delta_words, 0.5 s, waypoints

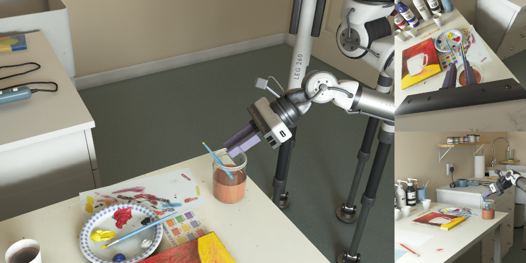R 72 527 699, -80 57 -18, -22 0 98, 19. Camera 675, 0 57 82, 100 0 0

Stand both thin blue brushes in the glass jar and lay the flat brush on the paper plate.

R right 46 up 72 away 10 tipaway 0 open 40
